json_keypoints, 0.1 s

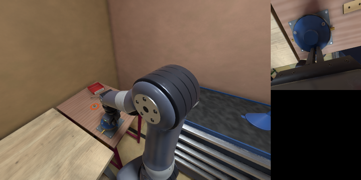R 375 112 66, 1 0 -100, 62 -78 1, 8. Base. Camera 19 121 612, 71 -30 -64, -39 -92 0
{"arm": {"points": [374.1, 112.7, 186.3, 366.7, 123.1, 66.1, 383.9, 101.5, 66.4]}, "base": [0.0, 0.0, 0.000]}

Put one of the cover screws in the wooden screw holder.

{"arm": {"points": [374.3, 113.2, 191.9, 369.3, 120.9, 71.8, 382.0, 105.0, 72.0]}}
